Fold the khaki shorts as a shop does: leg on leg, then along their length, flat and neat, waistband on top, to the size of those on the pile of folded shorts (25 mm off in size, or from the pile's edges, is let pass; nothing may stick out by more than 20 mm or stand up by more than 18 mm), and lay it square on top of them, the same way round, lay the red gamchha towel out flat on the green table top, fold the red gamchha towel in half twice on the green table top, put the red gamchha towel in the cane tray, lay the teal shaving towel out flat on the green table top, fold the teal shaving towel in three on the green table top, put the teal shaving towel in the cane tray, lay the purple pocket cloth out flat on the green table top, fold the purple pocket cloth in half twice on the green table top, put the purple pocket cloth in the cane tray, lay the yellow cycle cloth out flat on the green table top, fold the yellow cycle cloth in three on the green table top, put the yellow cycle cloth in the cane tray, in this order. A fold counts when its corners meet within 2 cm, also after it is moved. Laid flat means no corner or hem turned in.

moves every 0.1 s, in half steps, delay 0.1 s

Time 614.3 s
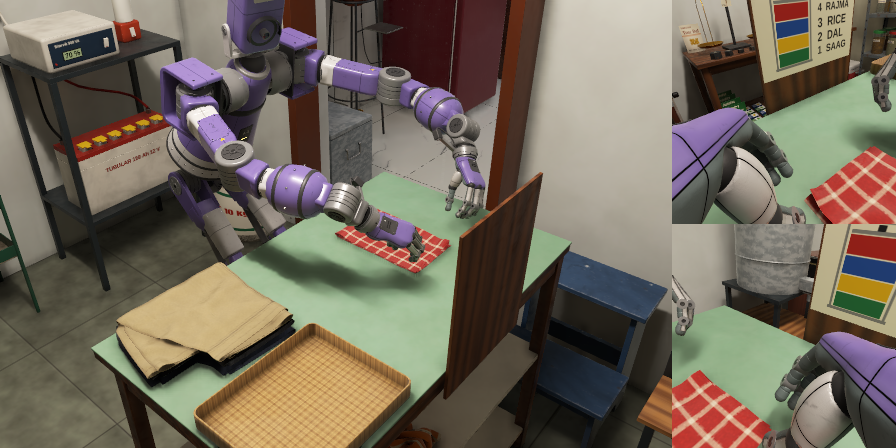C533 R534719566522589540592494462040t515520625i521574625m504574625r488575622e435675588 L570719607463588471451509587039t515480625i521426625m504426625r487425622e537671705

R501500542488508509500t500482500i500518500m500518500r500518500 L490494533491500488500t500505500
R499500546488510509500t500481500i500518500m500518500r500517500 L488494535491502487500
R501502546488510509500t500481499i500516500m500518500r500517499 L486492535493502486500
R499502544490510509500t500485498i500511500m500515500r500515499 L484494537493502486500e510482560
R501502542490510509500t500491498i500507499 L484492535491502487500
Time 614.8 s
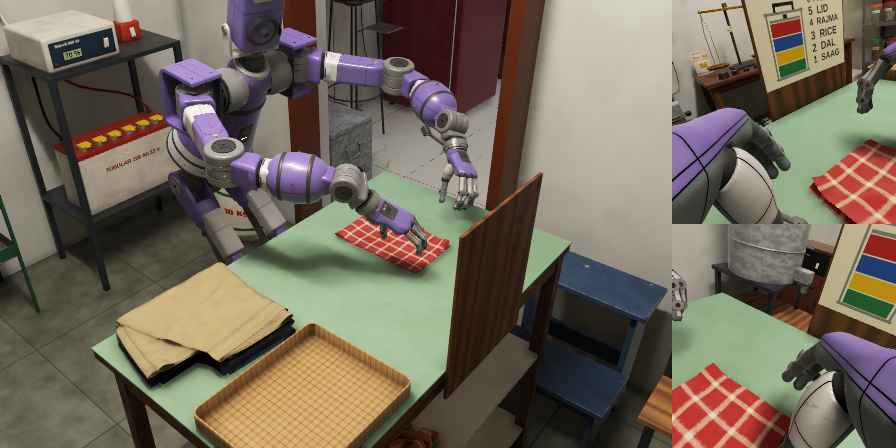C533 R534720576518594530589497454095t515492624i521602626m504602626r488601622e429670585 L567717616474590465454520586049t515485625i521421625m504421625r487421622e541669722

R500502540488510509500i500504499 L484494537491502487500
R500504540489510511500r500502500 L484494537491502487500
R500504540489510511500e516474505 L484494537491502487500
R502504538489510511500 L482494535493502486500
R502504536488510509500 L480494537493502486500
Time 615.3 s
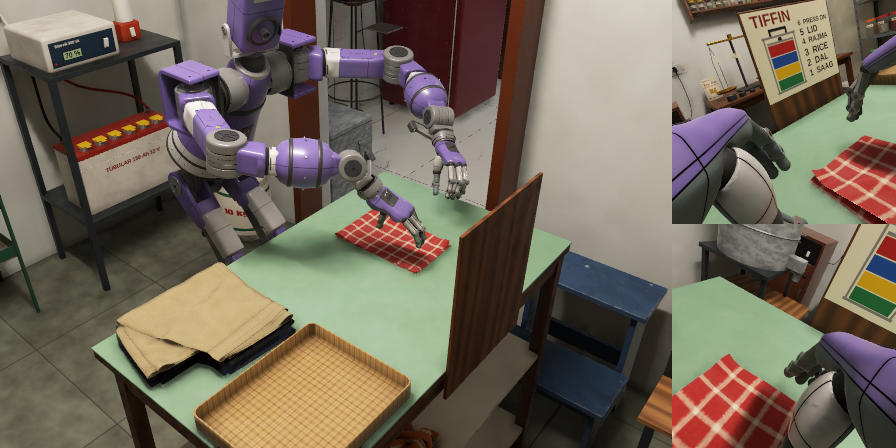C533 R534721586512598518585499447096t515488623i521604625m504606626r488607621e432664586 L564716625485589458458533585049t515485625i521421625m504421625r487421622e542665736

R500506536490510509500 L480492537493502486500
R500506532492508508500 L482496537491502488500
R502508532492506506500 L480496537491502487500
R502508530494504506500 L478496537491502487500
R500508530494504504500 L476496537491502487500
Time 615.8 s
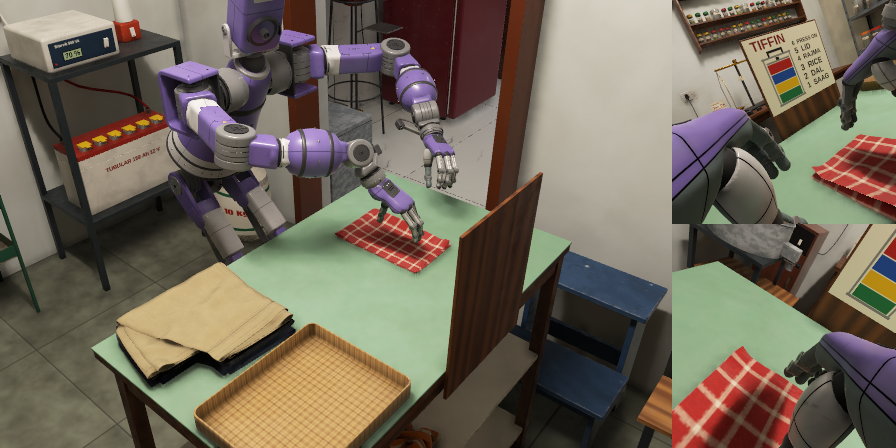C533 R534723594507599511581501441096t515488623i521604625m504606626r488607621e437663588 L559714635495587451464544582049t515485625i521421625m504421625r487421621e539665749

R500508528494504504500 L476496539491502487500
R500510528494504504500 L478496539493502484500
R500512528496504504500 L478496539493502484500
R499514524496506504500 L476496539491502485500
R501516524494504504500 L474496540491502487500
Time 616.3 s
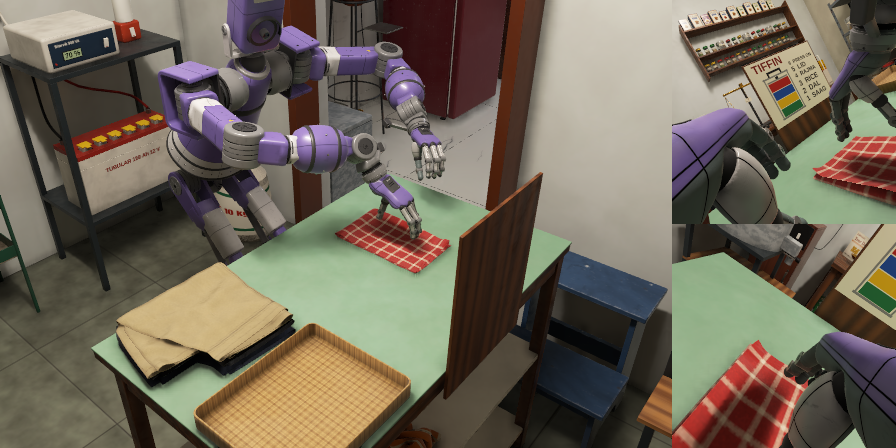C533 R534725601504600506578501438096t515488623i521604625m504606626r488607621e441663591 L554713645505583445472554579049t515485625i521421625m504421625r487421621e534673763

R501516524494504504500 L474496542491502487500
R499514524494504506500e521496515 L476496541491502485500
R499514520496504504500e519496513 L474496540491502485500
R501510516496504504500 L478498531493502488500
R501512510 L483500523496502492500
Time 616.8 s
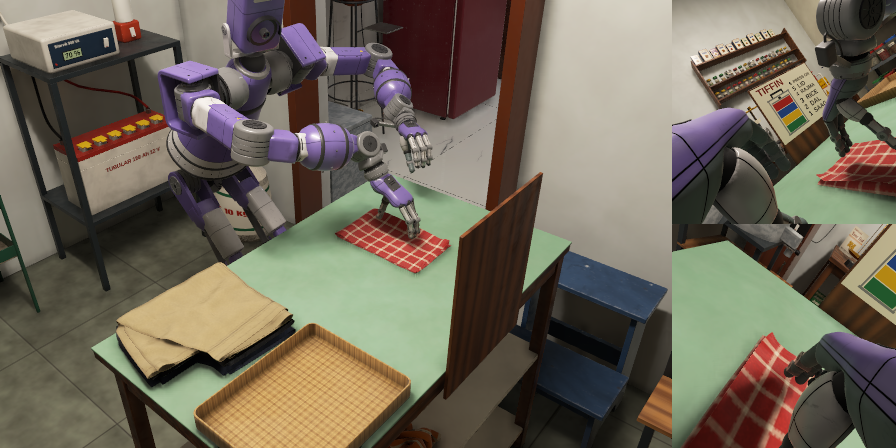C533 R533729606500600501576501435096t515488623i521604625m504606626r488607621e446663594 L548711655514578438480563575049t515485625i521421625m504421625r487421621e526676775

R502506506498502502500 L493500512
R500502502
L500500500
hold
hold
R500504500
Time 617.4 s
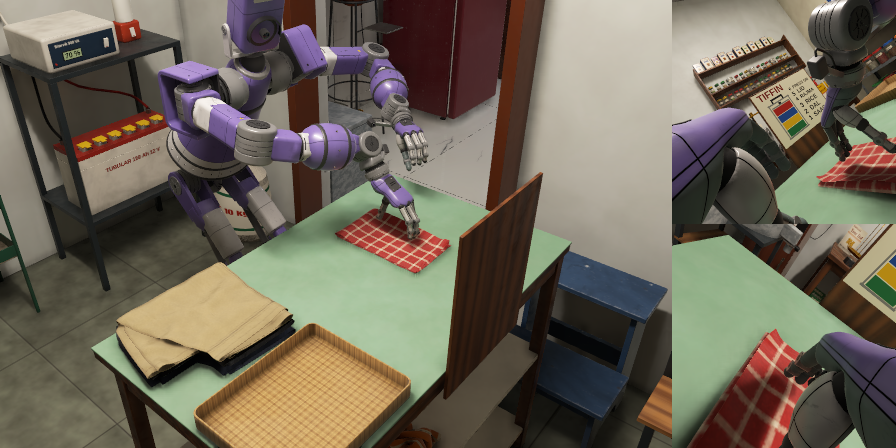C533 R534730607499600501575501434096t515488623i521604625m504606626r488607621e447663595 L547711656515577438482564574049t515485625i521421625m504421625r487421621e525676777

R500510500
R500516500
R500518500
R500518500
R500518500
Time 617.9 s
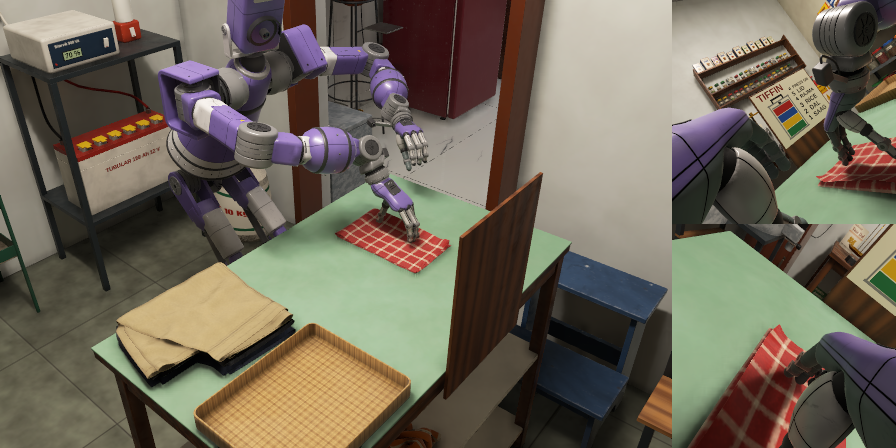C533 R534733607499600501575501434096t515488623i521604625m504606626r488607621e447666595 L547711656515577438482564574049t515485625i521421625m504421625r487421621e525676777

R500516500
R500512500
R500506500
hold
hold
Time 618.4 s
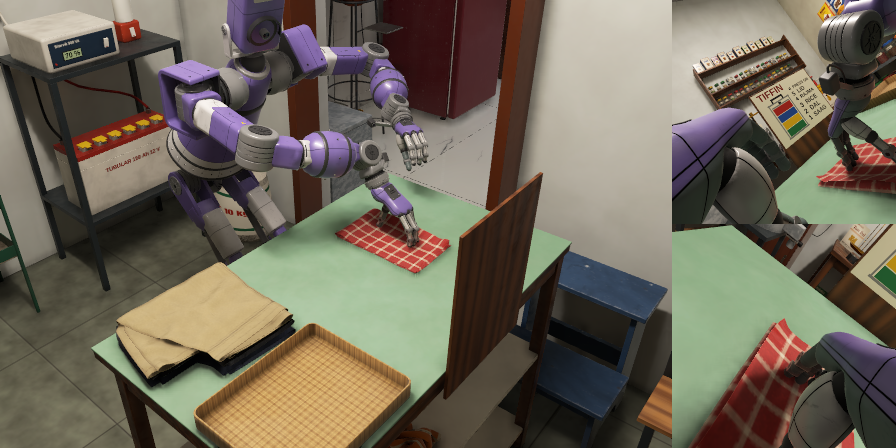C533 R534736607499600501575501434096t515488623i521604625m504606626r488607621e447667595 L547711656515577438482564574049t515485625i521421625m504421625r487421621e525676777

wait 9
R500502500
R500504498502500502500
R500506498504500504500
R500506500
L500500500
hold
R500506500
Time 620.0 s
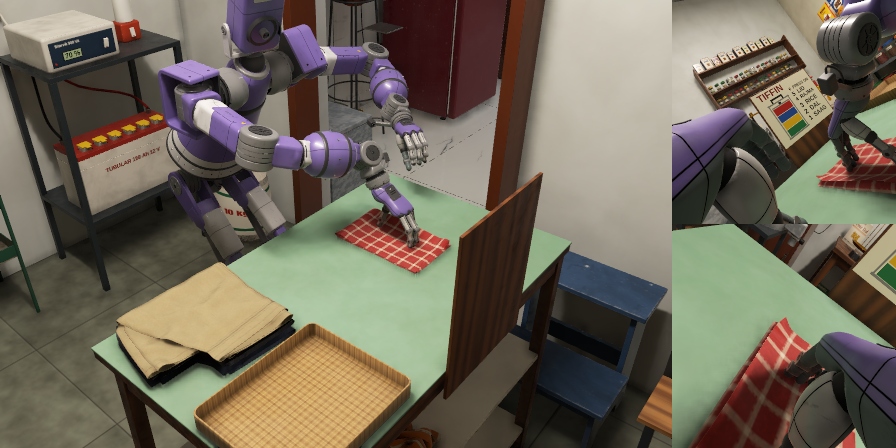C533 R534736607498600502575503434096t515488623i521604625m504606625r488607621e448668595 L547711656515577438482564574049t515485625i521421625m504421625r487421621e525676777

hold
Rm501501500
R498506500502498502500
R494506504502494502500
R488506509502490502500
R483506513502484502500
R479506515502480502500
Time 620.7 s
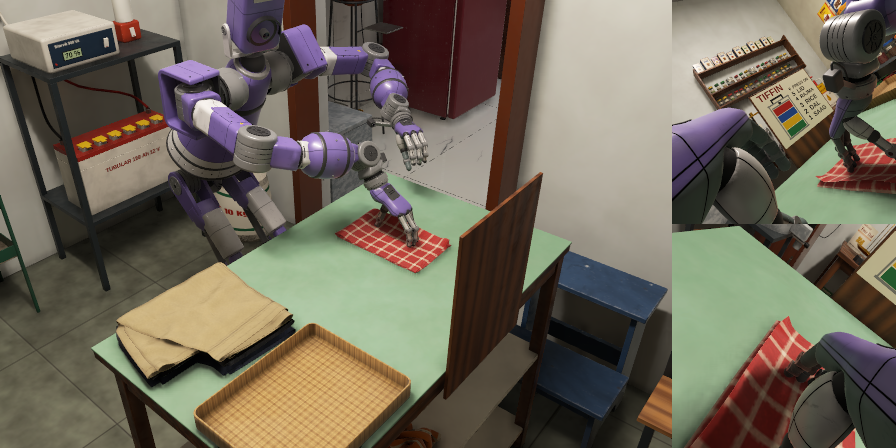C533 R532736608498600502579503439096t515488623i521605625m504610624r488607621e446668594 L547711656515577438482564574049t515485625i521421625m504421625r487421621e525676777

R477506515502478502500m501496501e483492487
R475504516502478502500m501495501
R475504518502478504500i500502499m501494501
R475506518502478504500
R477506517502478502500i500502499m500494501
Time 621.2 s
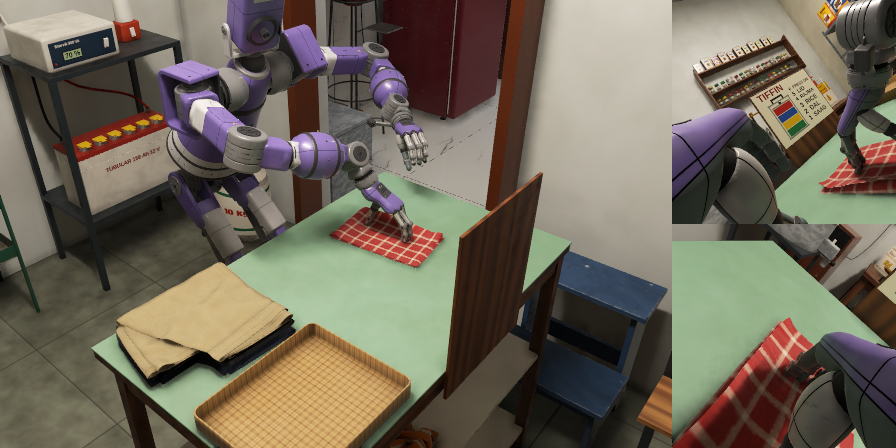C533 R526736612497600501589503455096t515488623i521604625m504608624r488607621e440666590 L547711656515577438482564574049t515485625i521421625m504421625r487421621e525676777

R477506515502478502500
R477506517502478502500m500495502
R475506516500480504500i500504499m501495502
R475506518500478504500i500505498
R477506515502480504500i500504499
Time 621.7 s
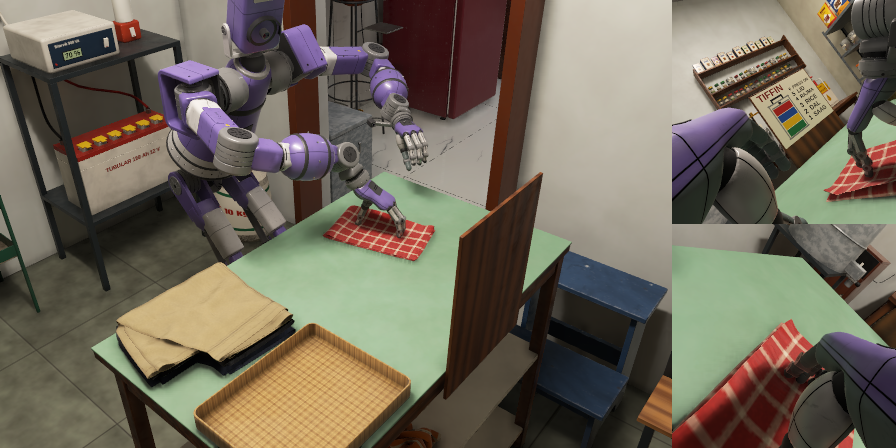C533 R521736616497600500596503472096t515488623i521606624m504607625r488607621e435665587 L547711656515577438482564574049t515485625i521421625m504421625r487421621e525676777

R481506513502484502500i500501500
R487506509502488502500i500499501m501494501
hold
hold
R496506502
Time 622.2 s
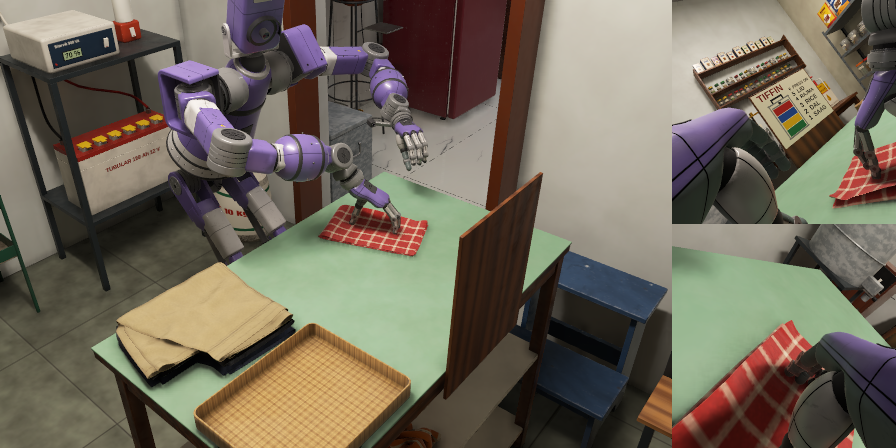C533 R519736618498600500598502481096t515488623i521604625m504606625r488607621e433665586 L547711656515577438482564574049t515485625i521421625m504421625r487421621e525676777

Rm501496501
hold
hold
hold
hold
hold
Rm501497501
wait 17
Rm501497500
hold
hold
Rm500498501
hold
hold
R494506502500496504500 L498500502
R490506507500492504500 L496500504
R485506511500486504500e494488496 L492502506498500498500
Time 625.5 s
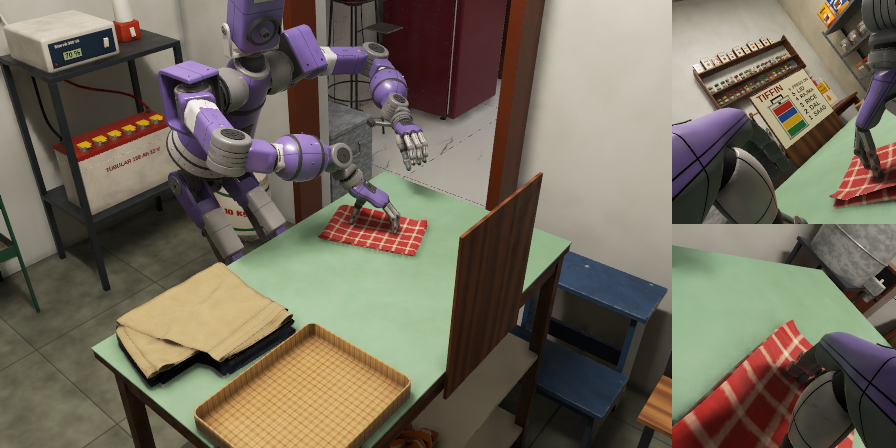C533 R518736618497600500599503483096t515488623i521604625m503607625r488607621e432665586 L546711657515577438482564574049t515485625i521421625m504421625r487421621e524676777

R479506515502480502500m501496501 L490502509
R475506516502478502500 L489502511498502500500
R475504516502478504500m502496501 L491500511
R477504515500478504500 L491502511
R477506515500478504500m502495501 L491502511498500500500
